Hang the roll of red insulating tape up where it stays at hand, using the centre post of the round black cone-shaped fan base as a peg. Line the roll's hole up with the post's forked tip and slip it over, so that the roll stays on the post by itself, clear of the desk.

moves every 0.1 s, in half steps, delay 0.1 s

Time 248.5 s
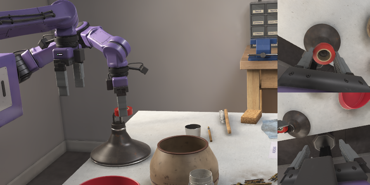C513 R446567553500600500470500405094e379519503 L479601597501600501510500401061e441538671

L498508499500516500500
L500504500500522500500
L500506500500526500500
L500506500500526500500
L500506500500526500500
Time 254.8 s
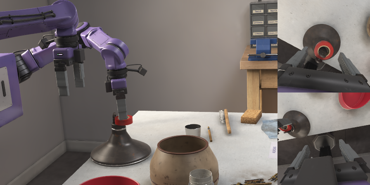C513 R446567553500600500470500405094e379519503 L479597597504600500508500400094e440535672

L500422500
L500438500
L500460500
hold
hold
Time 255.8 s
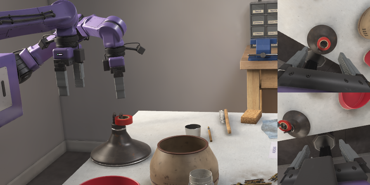C513 R446567553500600500470500405094e379519503 L479583597503600500508500400094e437530671

hold
hold
hold
hold
hold
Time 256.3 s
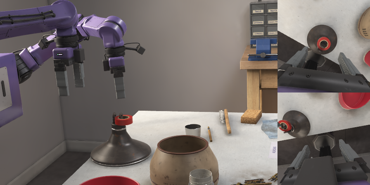C513 R446567553500600500470500405094e379519503 L479583597503600500508500400094e437530671

done
